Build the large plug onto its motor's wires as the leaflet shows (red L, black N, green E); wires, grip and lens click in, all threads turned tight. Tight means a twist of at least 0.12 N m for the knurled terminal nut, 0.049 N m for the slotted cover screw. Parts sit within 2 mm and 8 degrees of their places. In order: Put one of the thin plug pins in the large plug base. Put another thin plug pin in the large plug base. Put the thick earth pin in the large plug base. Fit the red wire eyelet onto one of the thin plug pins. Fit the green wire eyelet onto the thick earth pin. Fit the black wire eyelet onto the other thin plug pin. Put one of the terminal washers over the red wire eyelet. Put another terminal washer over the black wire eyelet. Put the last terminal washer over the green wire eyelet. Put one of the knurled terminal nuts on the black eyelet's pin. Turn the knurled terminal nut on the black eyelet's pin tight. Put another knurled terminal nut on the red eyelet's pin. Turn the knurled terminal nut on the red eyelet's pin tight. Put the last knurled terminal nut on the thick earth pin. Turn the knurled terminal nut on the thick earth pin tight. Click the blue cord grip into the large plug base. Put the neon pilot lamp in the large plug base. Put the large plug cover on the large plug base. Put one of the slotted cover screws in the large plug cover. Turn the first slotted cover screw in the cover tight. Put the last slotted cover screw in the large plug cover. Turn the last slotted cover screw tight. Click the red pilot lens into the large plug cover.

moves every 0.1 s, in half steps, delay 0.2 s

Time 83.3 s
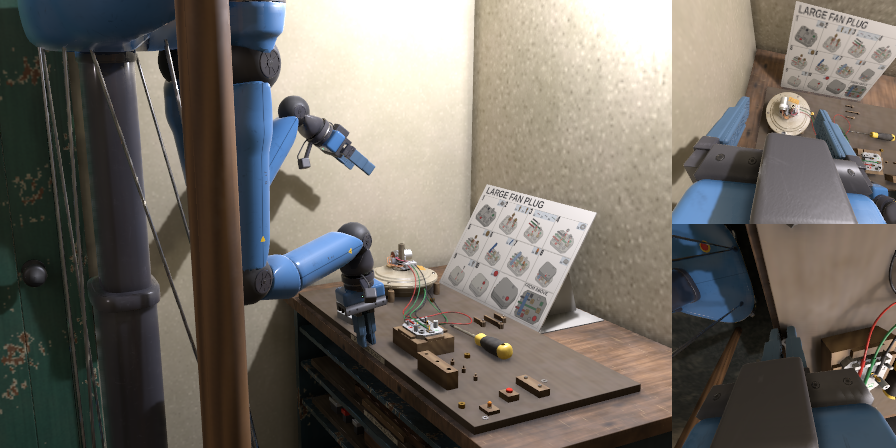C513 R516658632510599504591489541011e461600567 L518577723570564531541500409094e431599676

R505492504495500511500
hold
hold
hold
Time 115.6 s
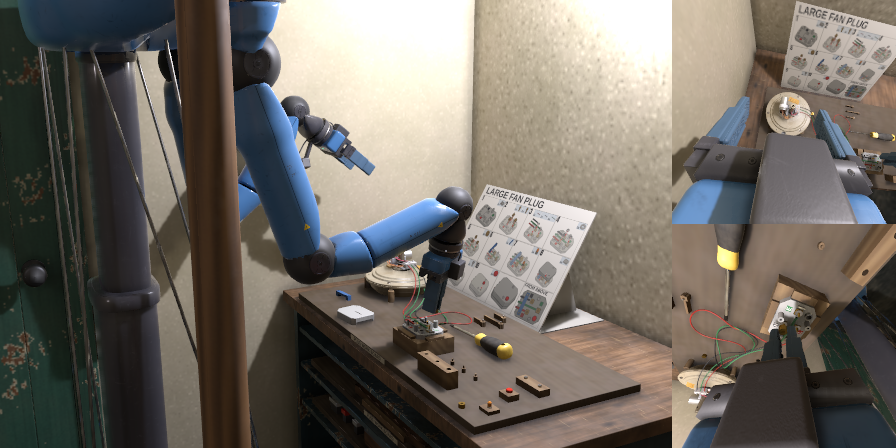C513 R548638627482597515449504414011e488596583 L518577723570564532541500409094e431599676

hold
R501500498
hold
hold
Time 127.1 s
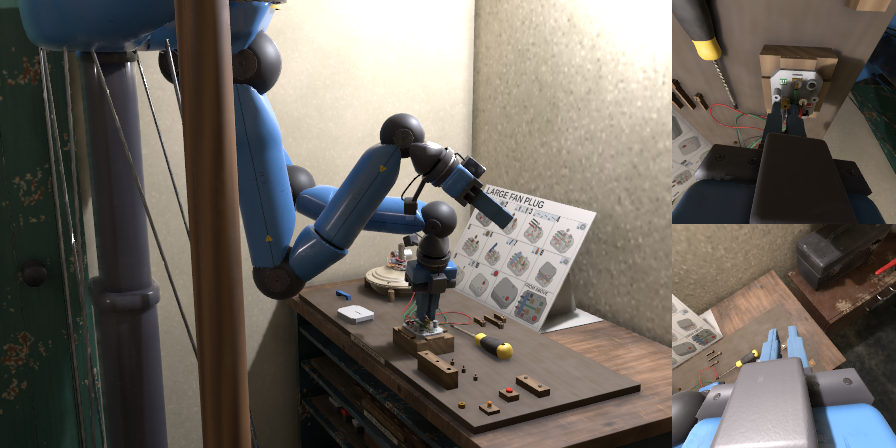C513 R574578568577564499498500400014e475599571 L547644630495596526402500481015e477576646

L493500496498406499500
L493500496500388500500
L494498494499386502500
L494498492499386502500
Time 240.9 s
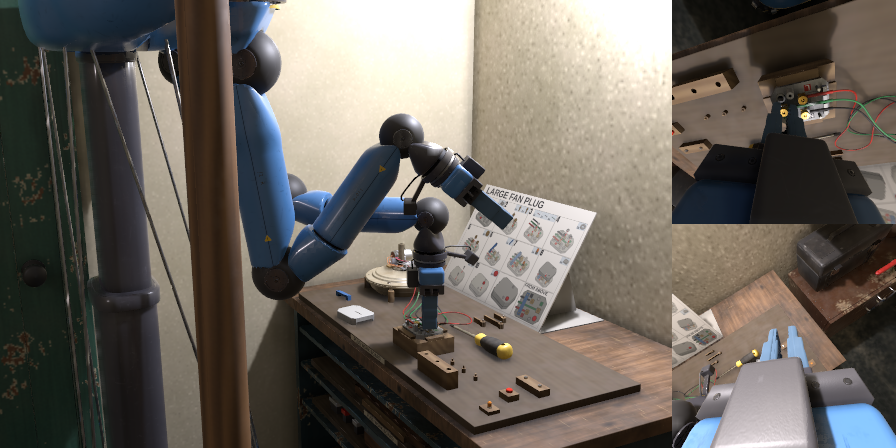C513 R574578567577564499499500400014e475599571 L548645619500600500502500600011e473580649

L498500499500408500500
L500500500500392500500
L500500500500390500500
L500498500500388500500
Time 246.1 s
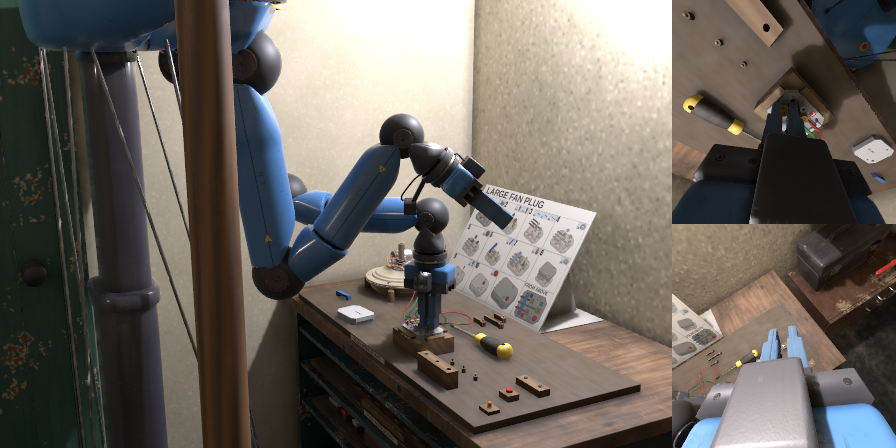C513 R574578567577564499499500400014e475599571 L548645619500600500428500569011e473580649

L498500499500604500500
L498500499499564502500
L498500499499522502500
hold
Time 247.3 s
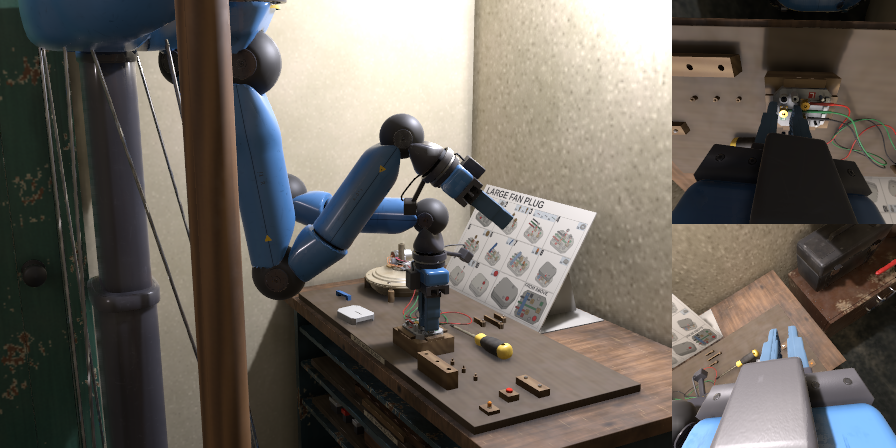C513 R574578567577564499499500400014e475599571 L547645619500600500465500594021e473580649

L500500500500388500500
L500498500500388500500
L500498500500390500500
L500500500500390500500
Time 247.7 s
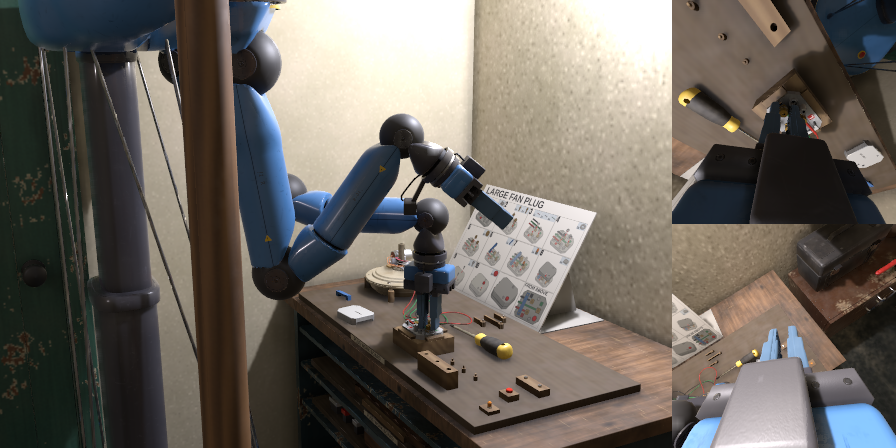C513 R574578567577564499499500400014e475599571 L547645619500600500403500525015e473580649

L500500500500388500500
L500500500500388500500
L500500500500388500500
L500498500500388500500
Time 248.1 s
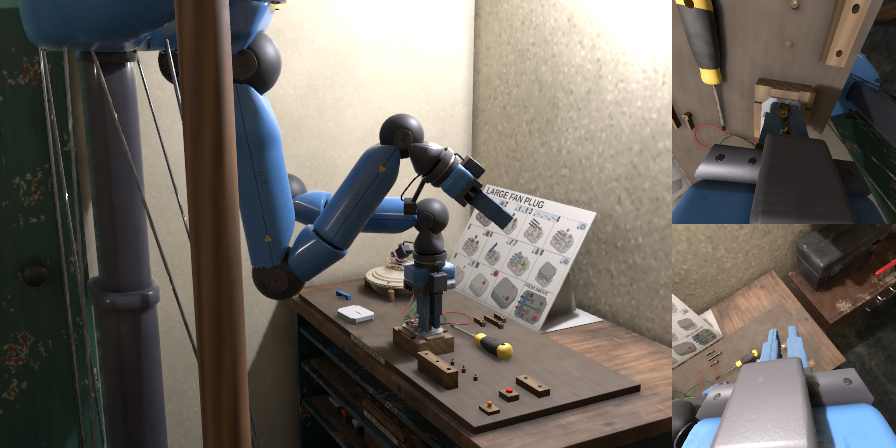C513 R574578567577564499499500400014e475599571 L547645619500600500418500443015e473580649

L500498500500390500500
L500500500500390500500
L500500500500388500500
L500500500500388500500
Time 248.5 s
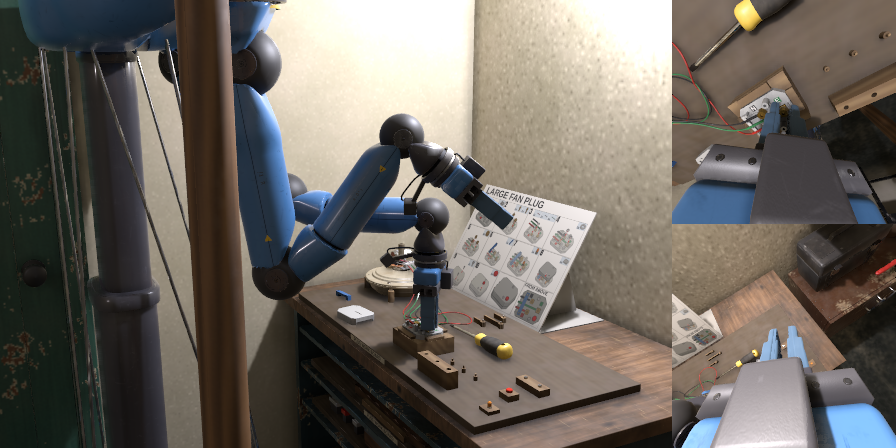C513 R574578567577564499499500400014e475599571 L548645619500600500488500401015e473580649

L498500499500388500500
L498498499500390500500
L500498500500390500500
L499500502500388500500
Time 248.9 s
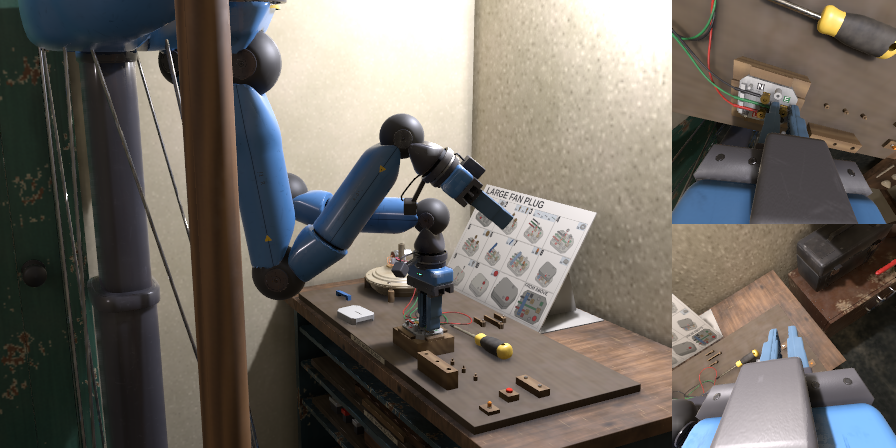C513 R574578567577564499499500400014e475599571 L547645619500600500567500426015e474580649

L499500502500388500500
L500500500500388500500
L500500500501388498500
L500500500501390498500
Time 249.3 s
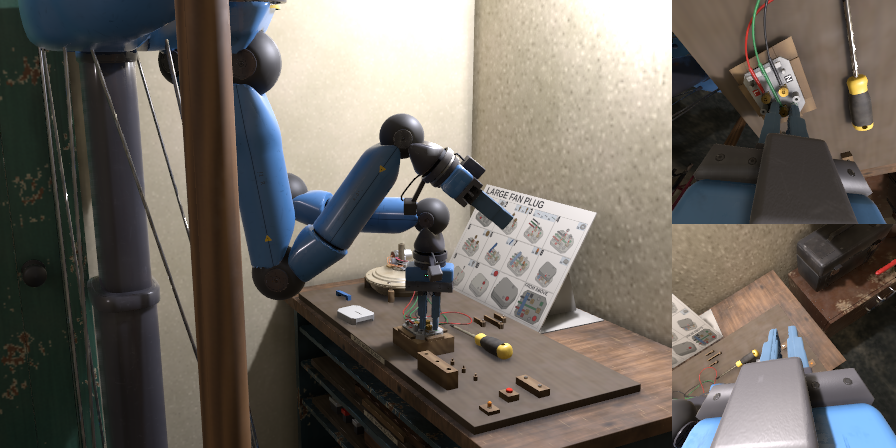C513 R574578567577564499499500400014e475599571 L547645619499600500600501502015e474580649

L498498499500398500492
L500498500500438500500
L500500500500490500500
L500500500500548500500
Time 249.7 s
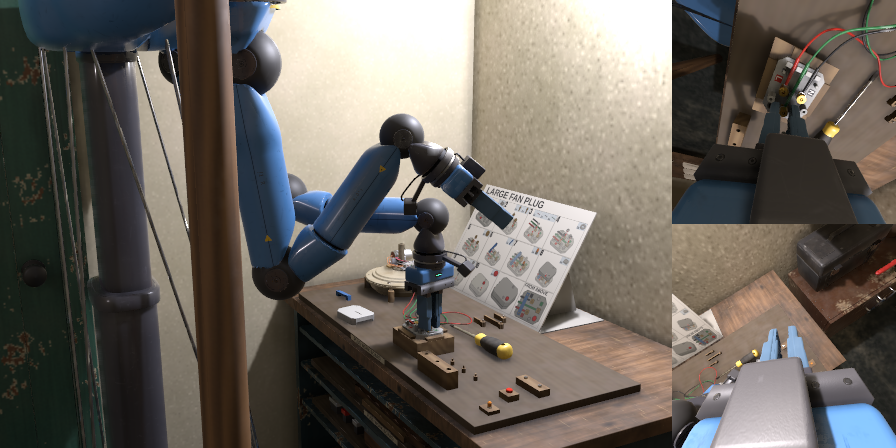C513 R574578567577564499499500400014e475599571 L547645619500600500570500571015e473580649

L500500500500592500500
L500500500500610500500
L500500500500612500500
L500500500500610500500
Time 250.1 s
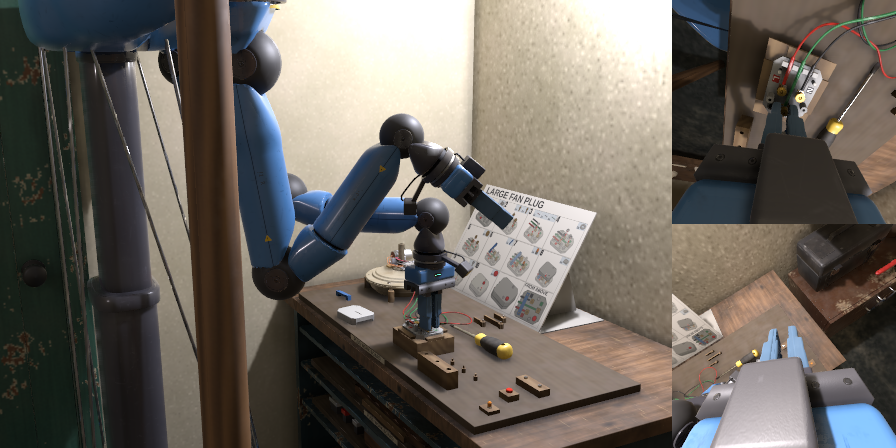C513 R574578567577564499499500400014e475599571 L547645619500600500594500534011e473580649

L500500500500610500500
L500500500500612500500
L500500500500612500500
L500500500500612500500
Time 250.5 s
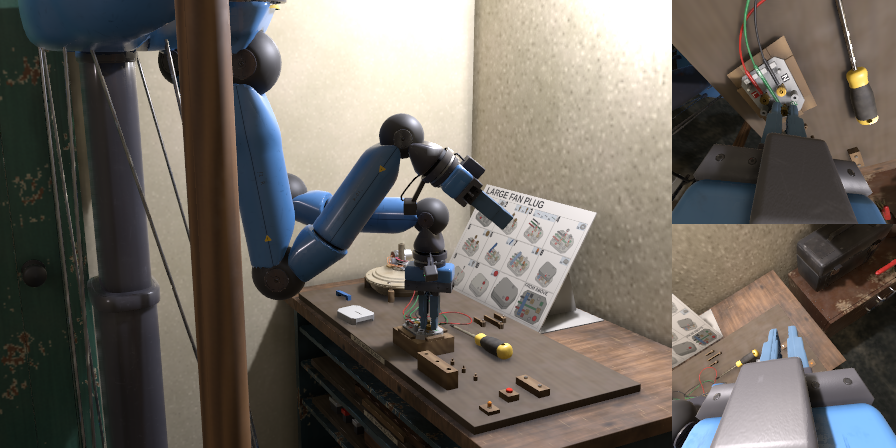C513 R574578567577564499499500400014e475599571 L547645619500600500588500452011e473580649

L500500500500612500500
L500500500500610500500
L500500500500612500500
L500500500500612500500
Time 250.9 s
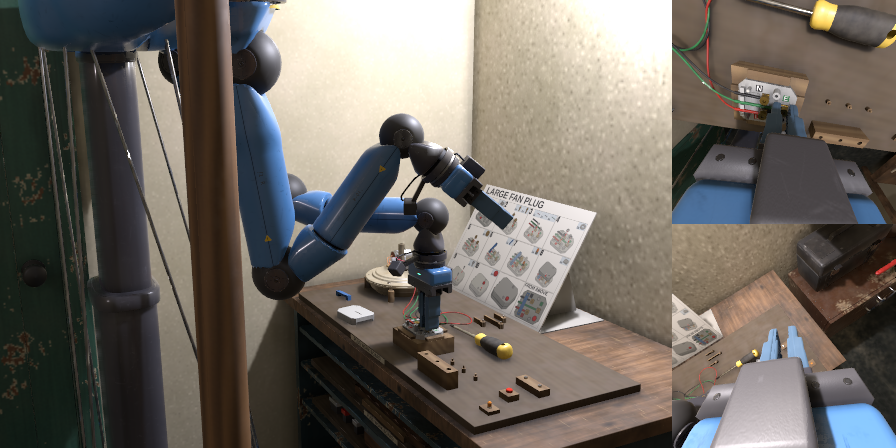C513 R574578567577564499499500400014e475599571 L547645619500600500521500402011e473580649

L500500500500610500500
L500500500500612500500
L500500500500612500500
L500500500500612500500
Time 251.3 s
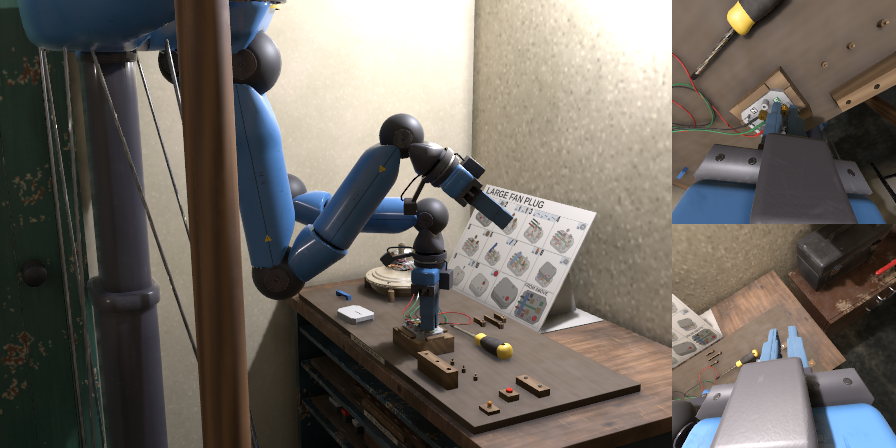C513 R574578567577564499499500400014e475599571 L547645619500600500441500419011e473580649

L500500500500610500500
L500500500500610500500
L498500499500612500500
L498500499500612500500
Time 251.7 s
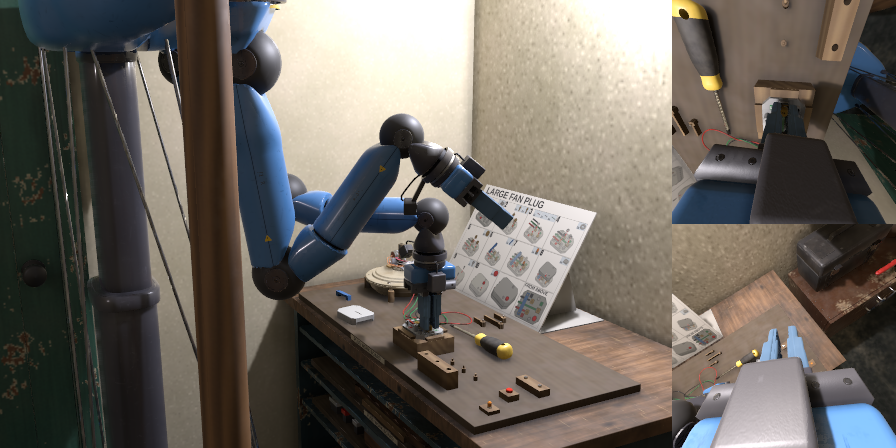C513 R574578567577564499499500400014e475599571 L548645620500600500400500491011e473580649

L500500500500612500500
L500500500500612500500
L500500500500612500500
L498500499500612500500
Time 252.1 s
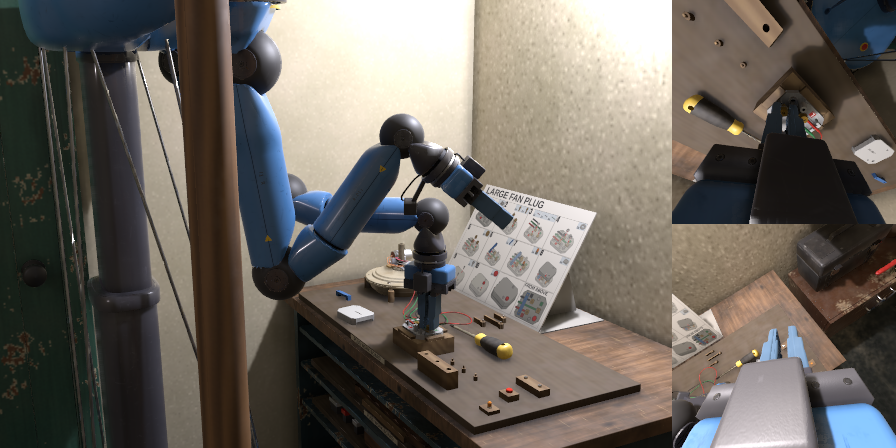C513 R574578567577564499499500400014e475599571 L548645619500600500428500570011e473580649

L498500499500604500500
L500500500500564500500
hold
hold
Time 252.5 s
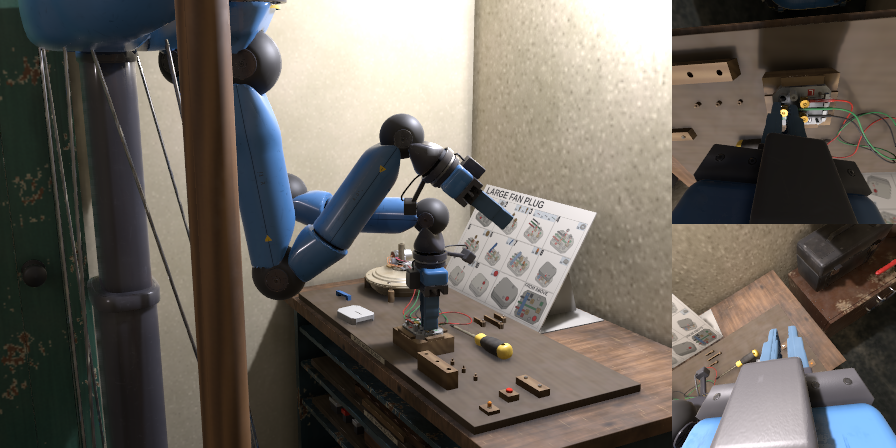C513 R574578567577564499499500400014e475599571 L548645619500600500498500600011e473580649

L500500500500500500500
L500500500500500500510
L500500500500500500504
L500500500500492500500
L500500500500454500500
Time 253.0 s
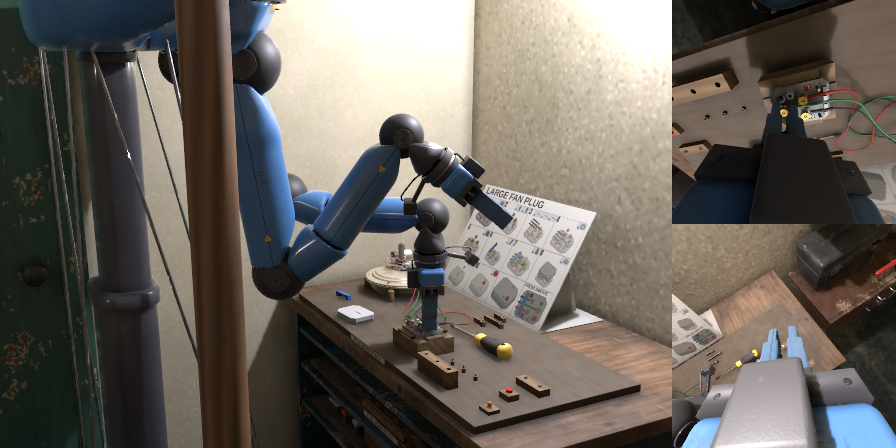C513 R574578567577564499499500400014e475599571 L548645619500600500502500600011e473580649

L500500500500412500500
L500500500500392500500
L498500499500390500500
L498500499500390500500
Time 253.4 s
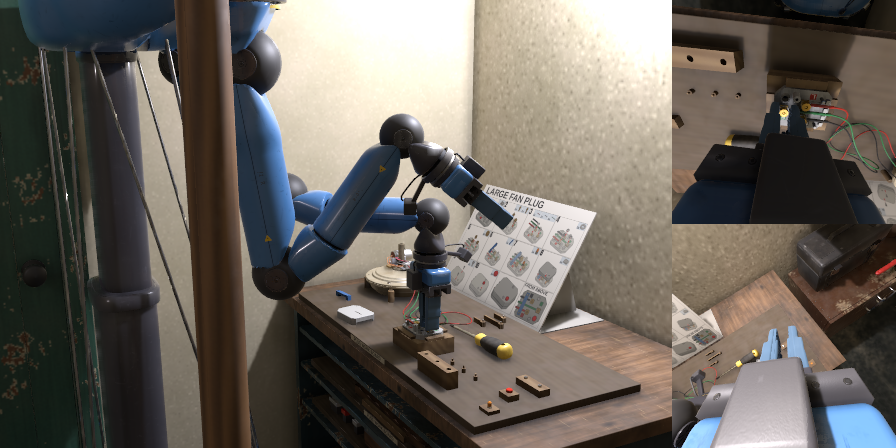C513 R574578567577564499499500400014e475599571 L548645619500600500448500586015e474580649

L500498500500390500500
L500498500500390500500
L500500500500390500500
L500500500500390500500
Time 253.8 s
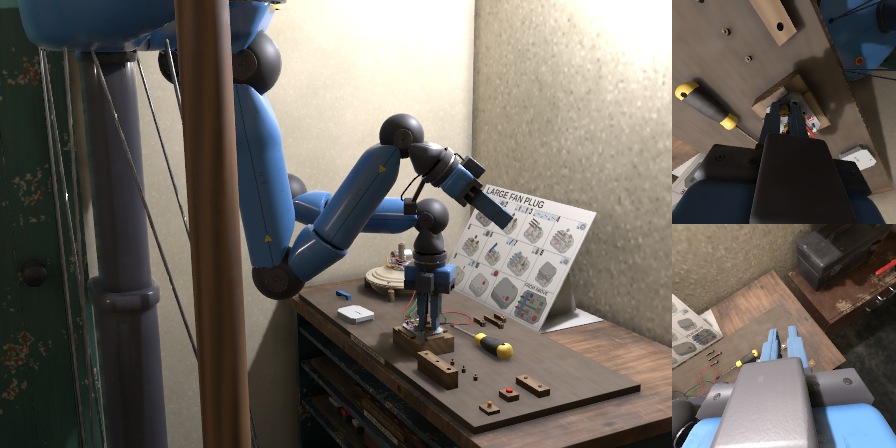C513 R574578567577564499499500400014e475599571 L547645619500600500402500518015e473580649

L500500500500390500500
L500500500500390500500
L498500499500388500500
L498498499500388500500
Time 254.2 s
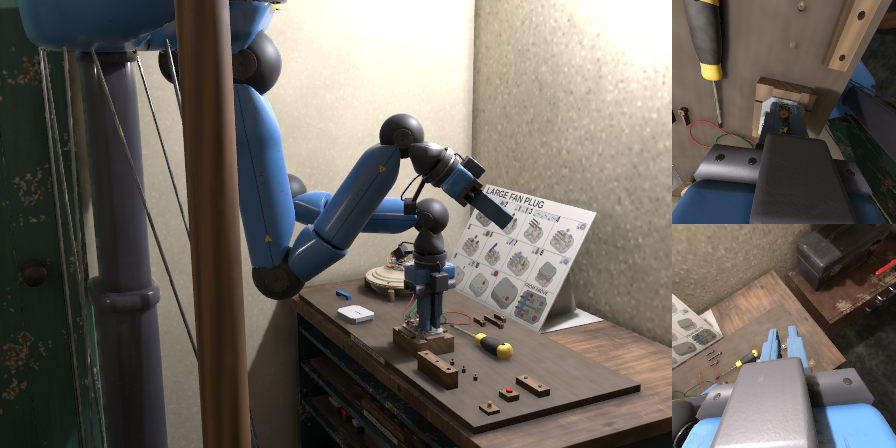C513 R574578567577564499499500400014e475599571 L548645619500600500421500439015e473580649

L500498500499390502500
L500500500499390502500
L500500500500390500500
L500500500500390500500
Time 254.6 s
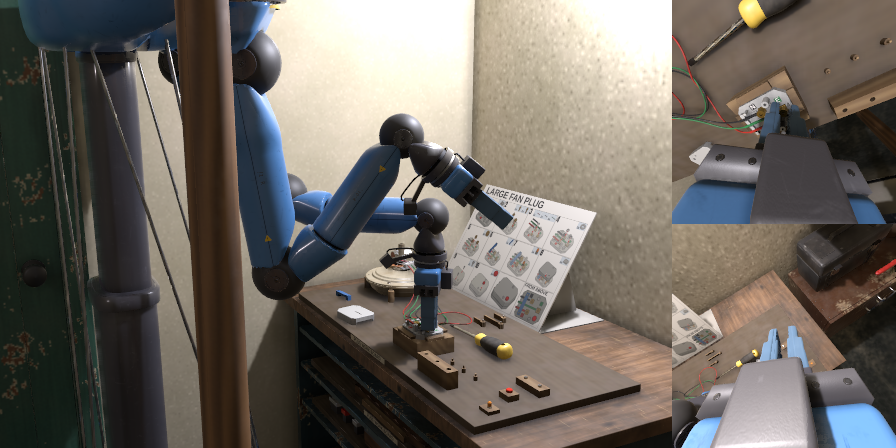C513 R574578567577564499499500400014e475599571 L547645619500600500494500400015e474580649

L500498500500390500500
L499498502500390500500
L500500500500390500500
L500500500500390500500
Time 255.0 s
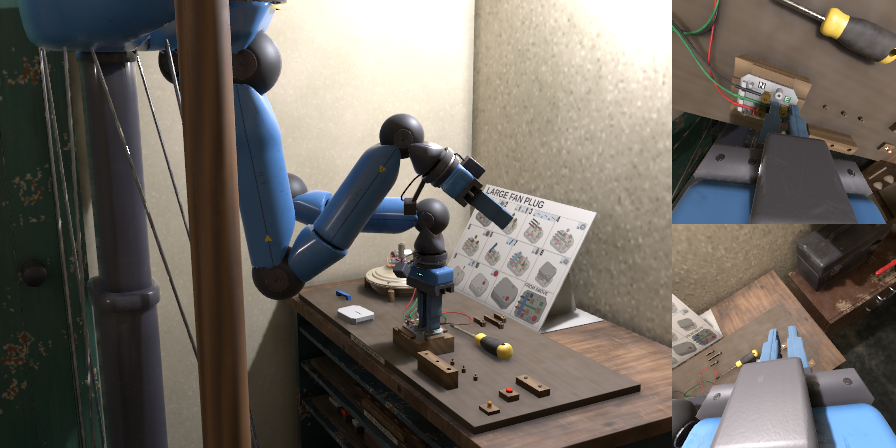C513 R574578567577564499499500400014e475599571 L548645619500600500571500429015e473580649

L500500500500390500500
L498500499500388500500
L498500499500388500500
L500498500500390500500
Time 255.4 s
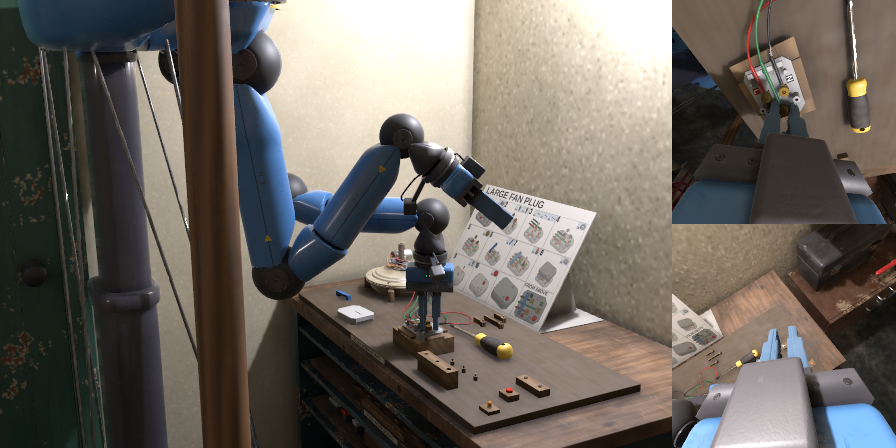C513 R574578567577564499499500400014e475599571 L547645619500600500600500506015e473580649

L500498500500398500492
L500500500500436500500
L500500500500478500500
hold
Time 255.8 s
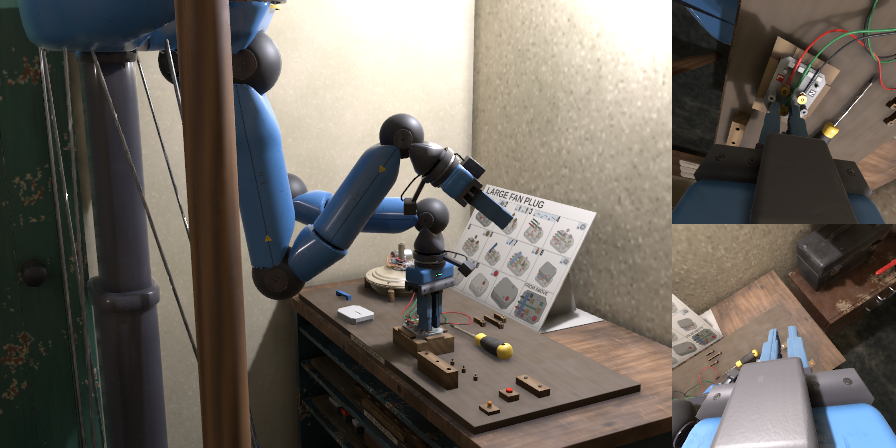C513 R574578567577564499499500400014e475599571 L547645619500600500573500568015e473580649

hold
hold
L500500500500508500500
L500500500500548500500
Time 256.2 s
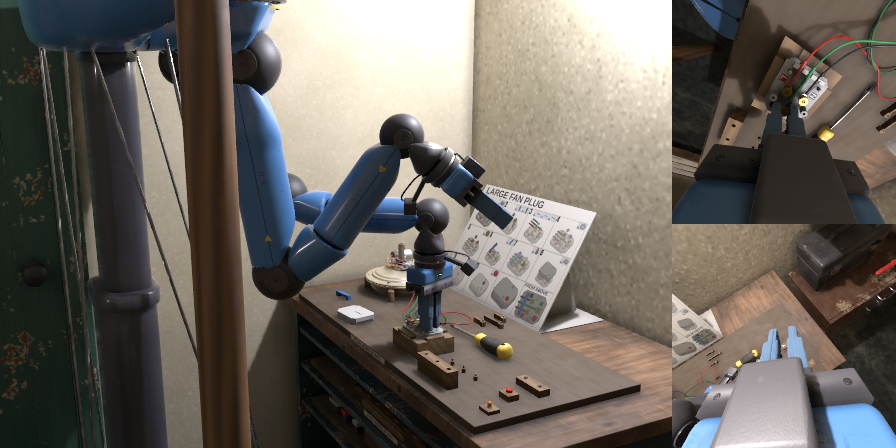C513 R574578567577564499499500400014e475599571 L548645619500600500572500569011e473580649

L500500500500590500500
L500500500500608500500
L500500500500610500500
L500500500500612500500
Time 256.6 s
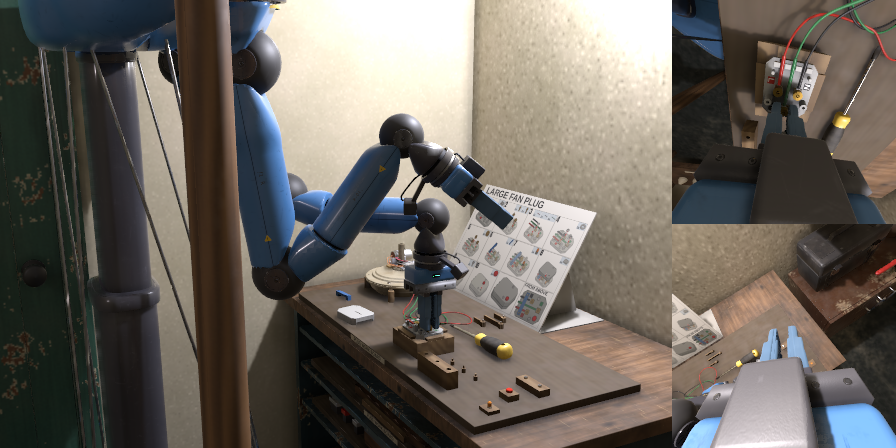C513 R574578567577564499499500400014e475599571 L547645619500600500598500520011e474579649

L500500500500612500500
L500500500500612500500
L500500500498612499500
L500500500498610499500
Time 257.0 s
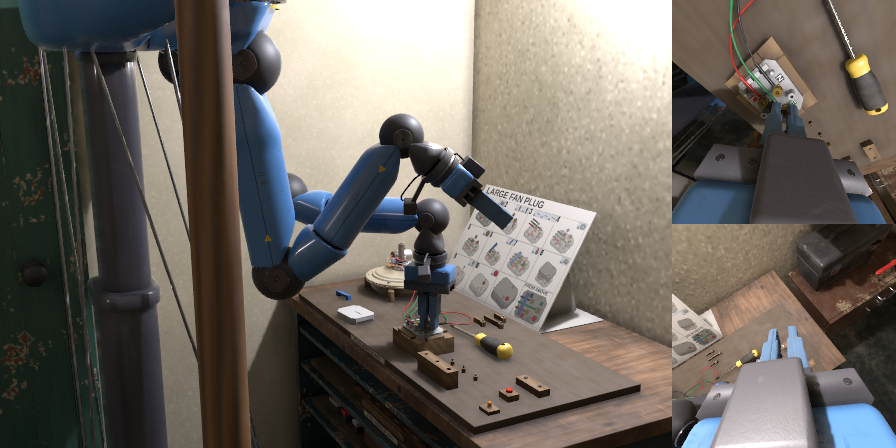C513 R574578567577564499499500400014e475599571 L547645619500600500579500439011e474579649

L500500500500610500500
L500500500500612500500
L500500500500612500500
L500500500500612500500
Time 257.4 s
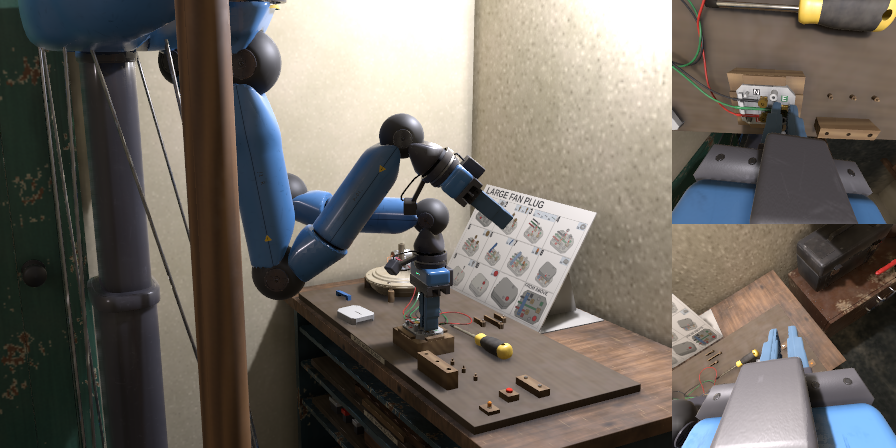C513 R574578567577564499499500400014e475599571 L547645619500600500507500400011e473580649

L500500500500612500500
L500500500500612500500
L500500500500612500500
L500500500500612500500
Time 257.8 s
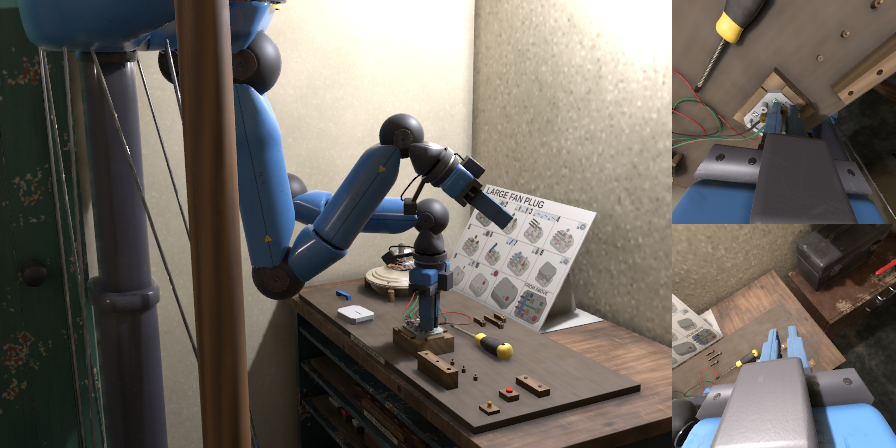C513 R574578567577564499499500400014e475599571 L547645620500600500429500429011e473580649

L501500498500612500500
L500500500500612500500
L500500500500612500500
L500500500500612500500
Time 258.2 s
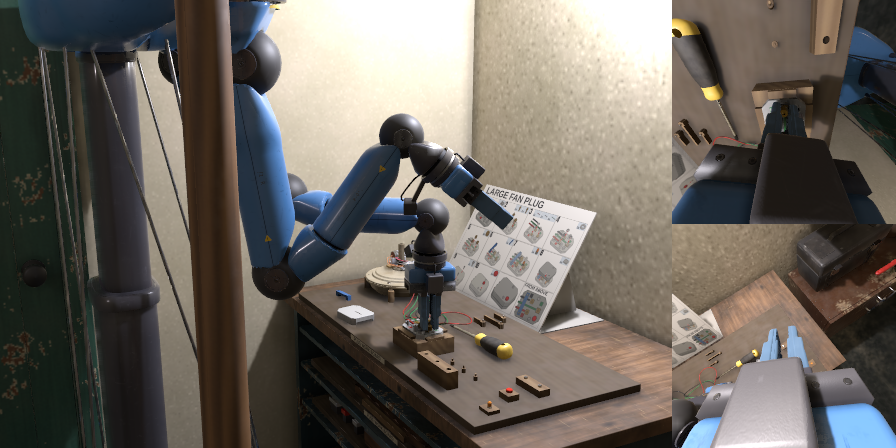C513 R574578567577564499499500400014e475599571 L547645619500600500400500507012e473580649

L500500500500612500500
L500498500498612499500
L500500500498604499500
L500500500500564500500
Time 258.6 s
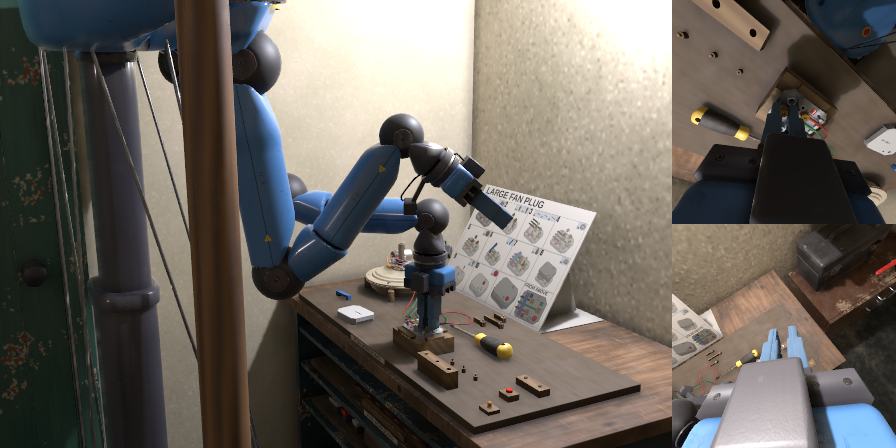C513 R574578567577564499499500400014e475599571 L547645619500600500439500579012e473580649

L500500500500522500500
L500500500500504500500
hold
L500500500500500500510
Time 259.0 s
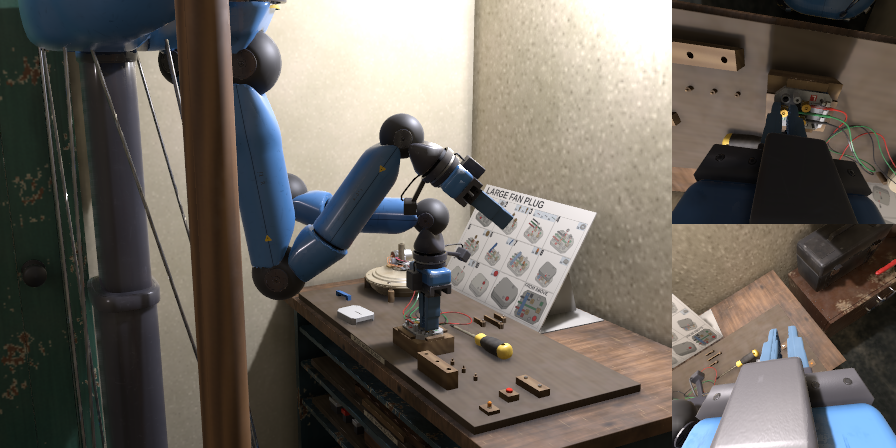C513 R574578567577564499499500400014e475599571 L547645619500600500465500594011e473580649

L500500500500500500503
L500500500500492500500
L500500500500456500500
L498500499500418500500
L498500499500400500500
L500500500500404500494
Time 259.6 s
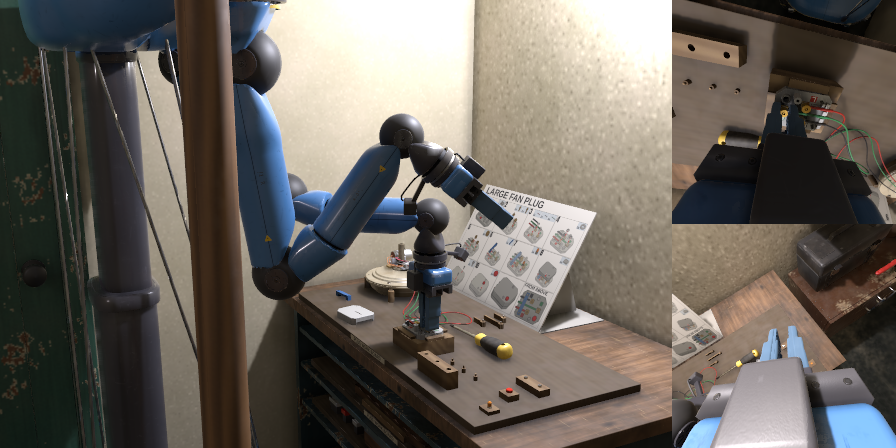C513 R574578567577564499499500400014e475599571 L548645619500600500444500583012e473580649

L500498500500440500492
hold
hold
L500500500500506500500
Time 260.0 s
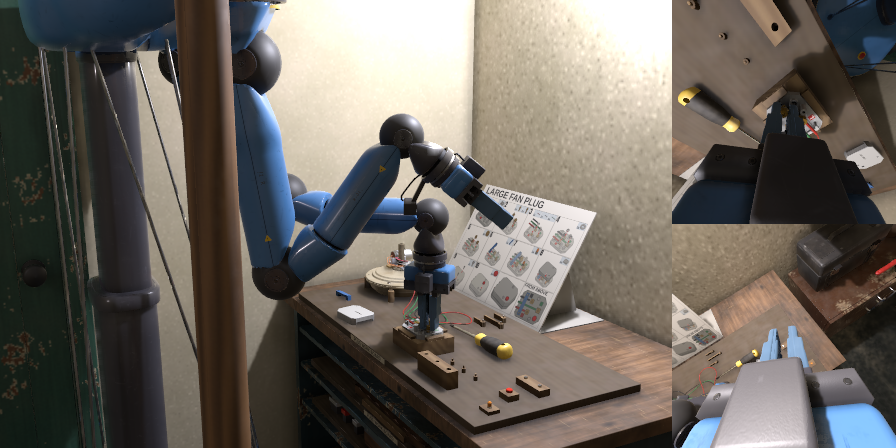C513 R574578567577564499499500400014e475599571 L547645619500600500409500542011e473580649

L500500500500542500500
L500498500500582500500
L500498500500600500500
L500498500500604500500
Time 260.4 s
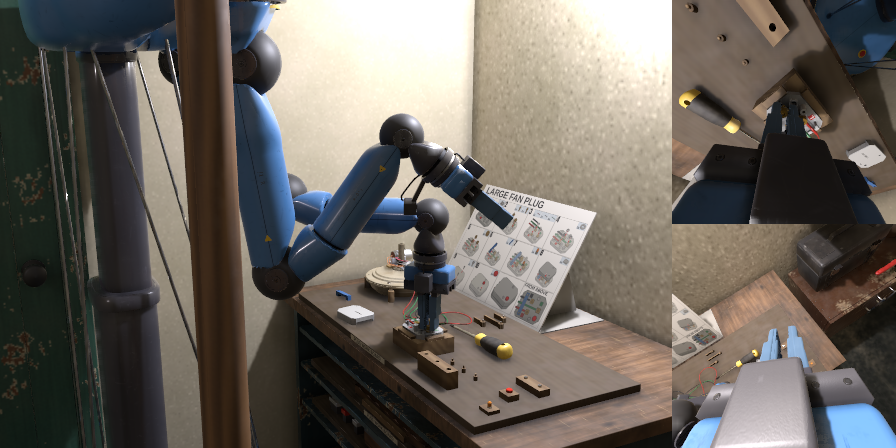C513 R574577567577564499499500400014e475599571 L547645619500600500420500560011e473580649

L500500500500604500500
L500500500500596500500
L500500500500558500500
hold
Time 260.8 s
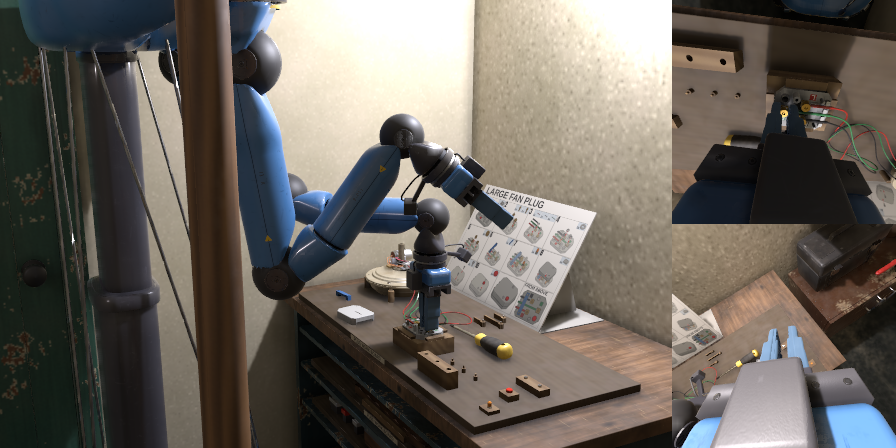C513 R574578567577564499499500400014e475599571 L547645619500600500485500599011e474580649

hold
hold
L500500500498502499510
L500500500498502499504
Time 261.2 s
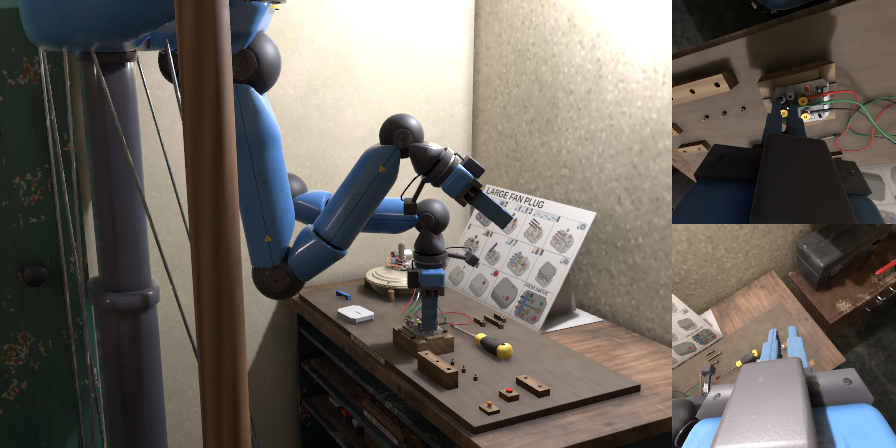C513 R574578567577564499499500400014e475599571 L547645619499600500501500600011e474579649

L500500500500500500500
hold
hold
hold
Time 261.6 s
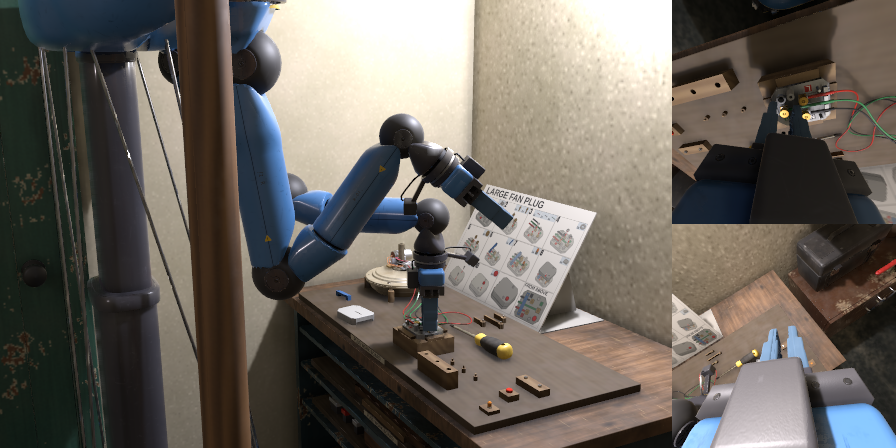C513 R574578567577564499499500400014e475599571 L547645619500600500502500600021e474580649

hold
L498498499
hold
hold
L500500500
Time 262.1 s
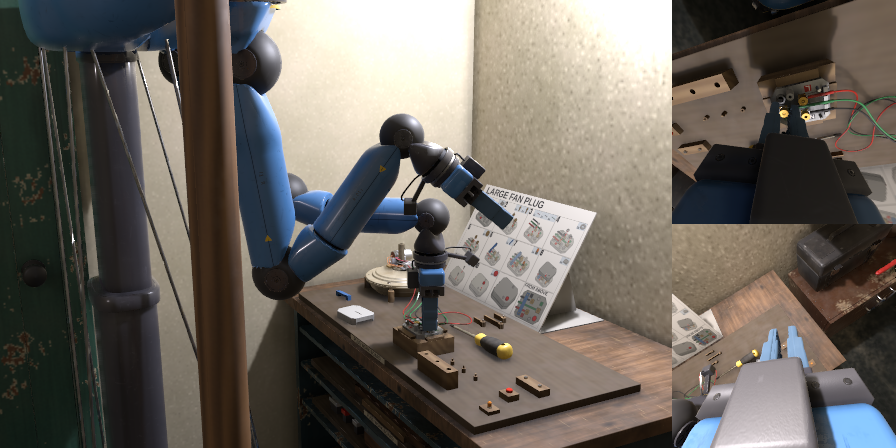C513 R574578567577564499499500400014e475599571 L547645619500600500502500600015e473580649

hold
L500494500
L500484500
L496472505500488500540
L491464516500466500540
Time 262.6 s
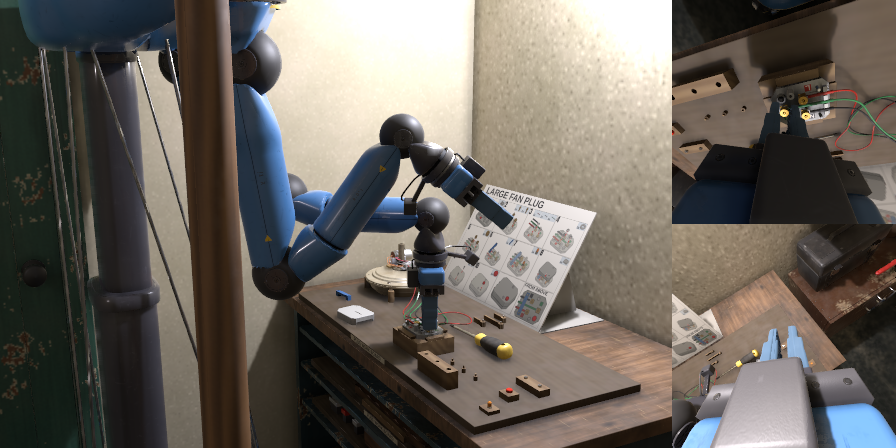C513 R574578567577564499499500400014e475599571 L547644619500600500502500600015e473580649

L482470538500442500540
L470486564500422500540
L459498577500412500537
L458500583502410501500
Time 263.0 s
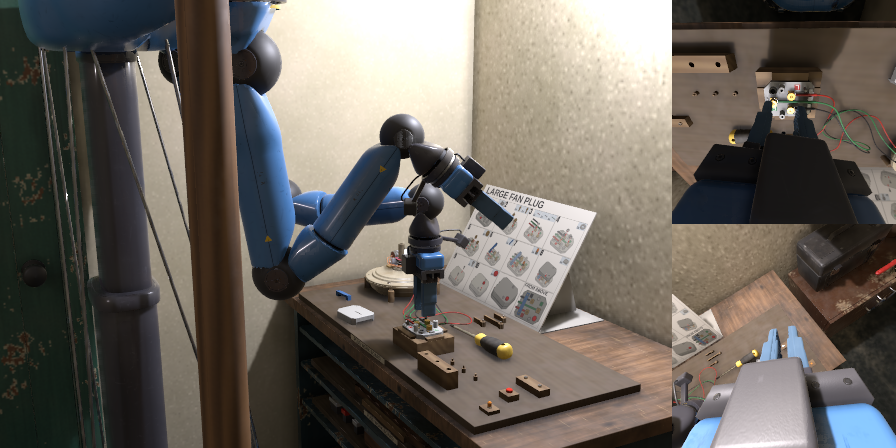C513 R574578567577564499499500400014e475599571 L544638627500600499462501592047e468585654

L459500584501410503500
L460502582499410502500
L460502582500410500500
L458500581502410501500
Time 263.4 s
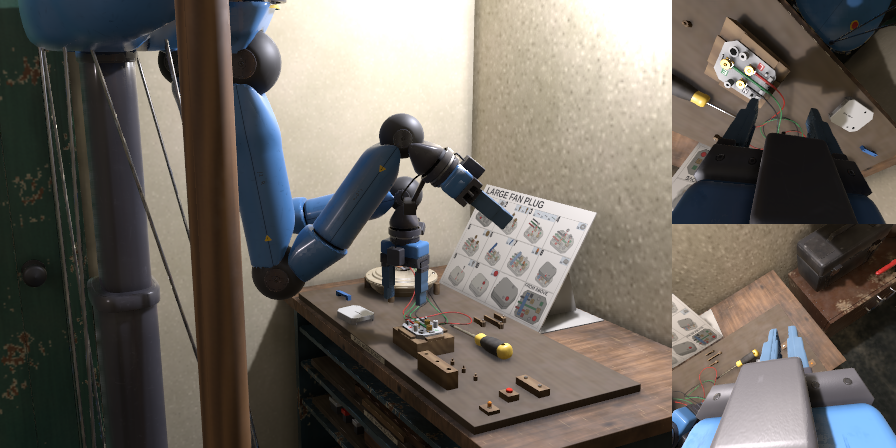C513 R574578567577564499499500400014e475599571 L535638646500600499412501547070e457592662

L460500582501410503500
L460500582499410502500
L461500580500412500500
L458500581502412501500
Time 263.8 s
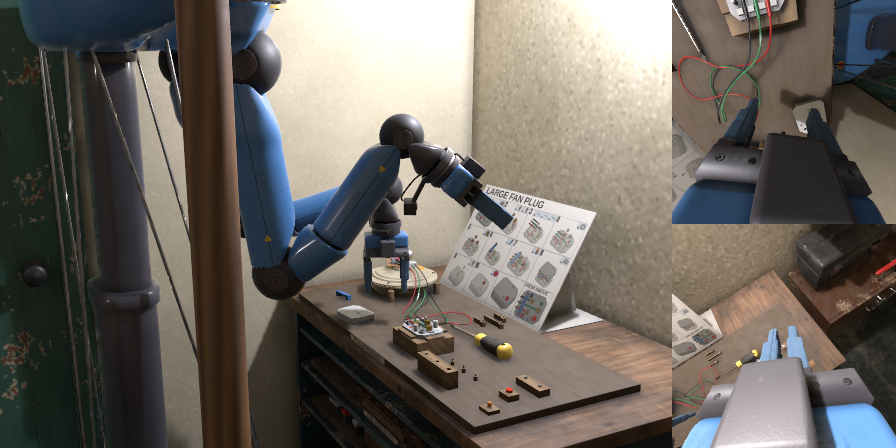C513 R574578567577564499499500400014e475599571 L526638664500600499402500479070e448595668

L458500581502410501500
L461500580502410501500
L461500580499410502500
L460500582499410502500
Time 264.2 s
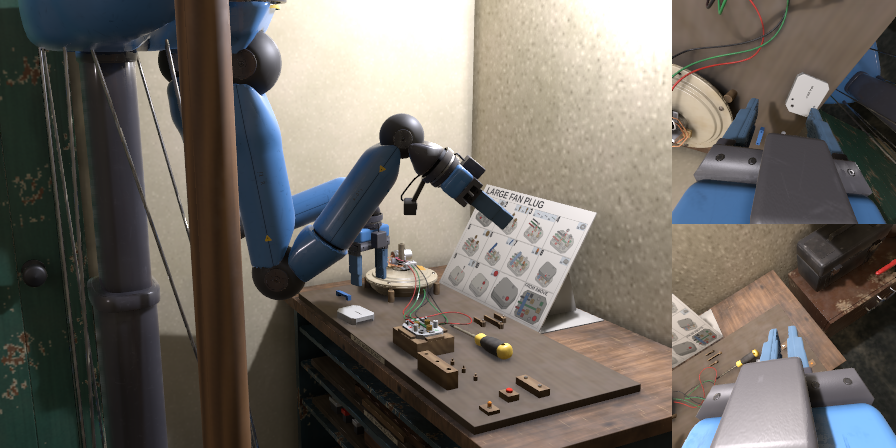C513 R574578567577564499499500400014e475599571 L517638682500600500438500422070e440598672

L460500582502412501500
L460500582502412501500
L463510572502410501500
L470526556502412501500
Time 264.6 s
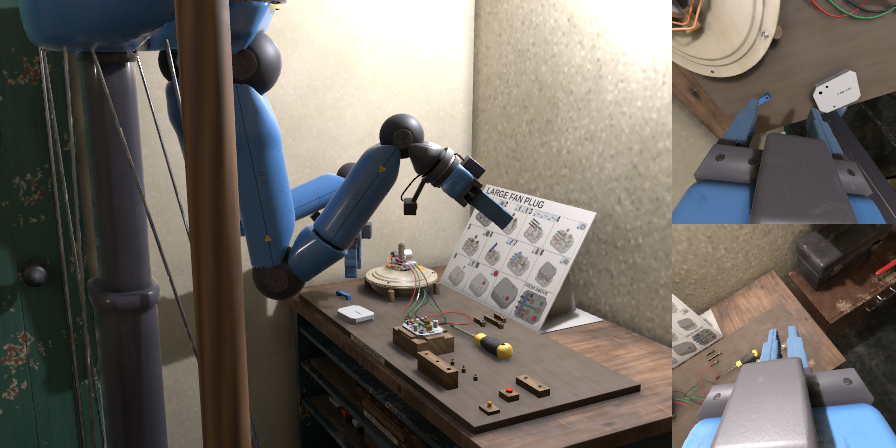C513 R574578567577564499499500400014e475599571 L508638700500600499502499400070e435598675

L483540535500428500500
L493546515500454500500
L499536504502478501500
L500516500
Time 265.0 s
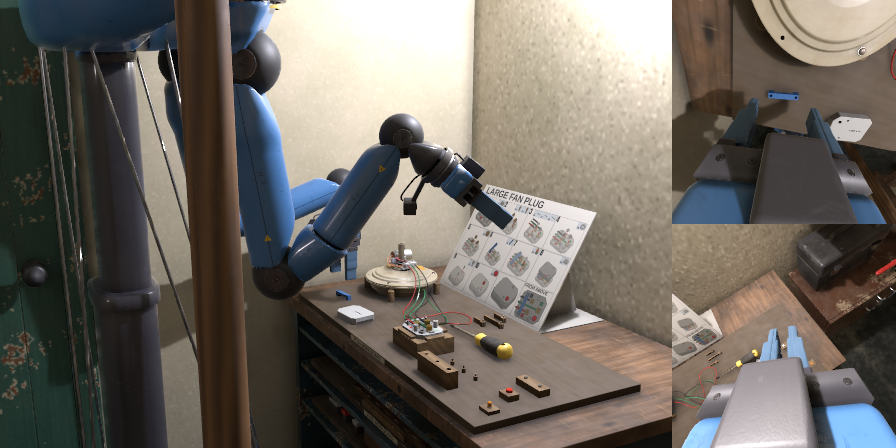C513 R574577567577564499499500400014e475599571 L504646709500600499553499415070e432599675

L501502498500500500500
hold
hold
L500516500
L500532500
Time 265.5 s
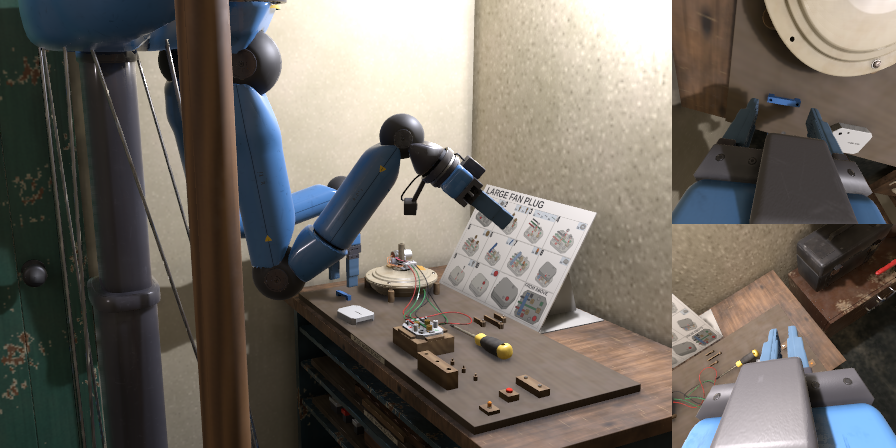C513 R574578567577564499499500400014e475599571 L504648709500600500555500417070e432599675

L500532500
L500524500
L500520500
L500518500
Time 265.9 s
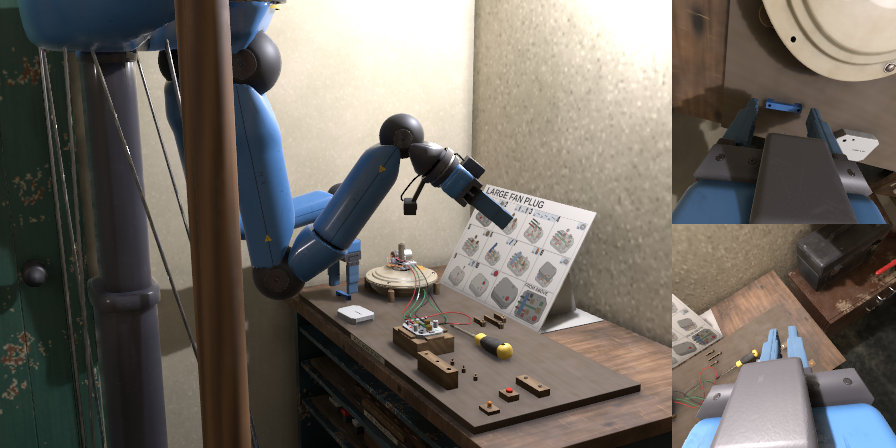C513 R574578567577564499499500400014e475599571 L504654709500600500555500417070e432599675

hold
L500502500
L500500500500500500460
L500500500500500500460
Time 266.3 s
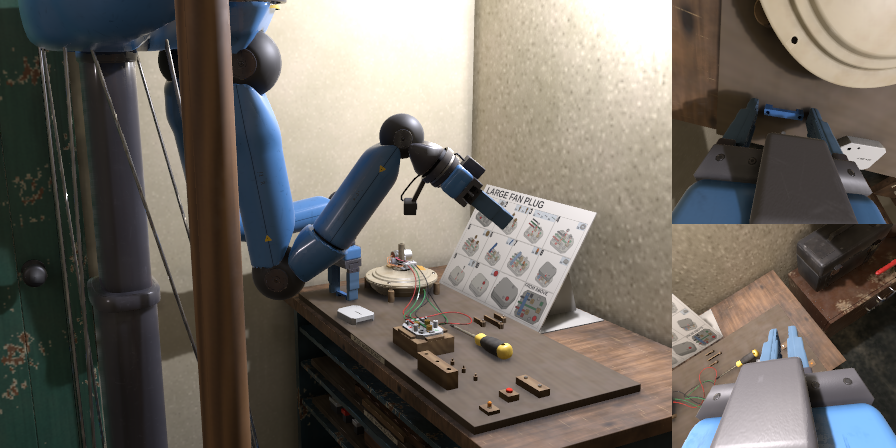C513 R574578567577564499499500400014e475599571 L504657709500600500555500417070e432599675

L500500500500500500460
L500500500500500500460
L500498500500500500460
L500498500500500500490
